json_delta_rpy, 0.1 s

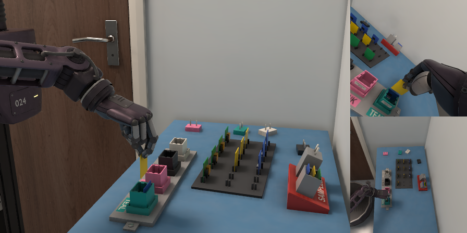R 516 -204 124, 21 0 -98, 98 1 21, 0, tips 13 36 103, 20 43 105, 6 44 104, -8 35 48, -18 34 44. Base. Camera 772 -839 400, -28 91 -29, 96 29 -2

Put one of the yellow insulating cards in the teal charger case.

{"arm": {"position": {"x": 0.2, "y": -0.2, "z": -3.7}, "grip": 0.01}}
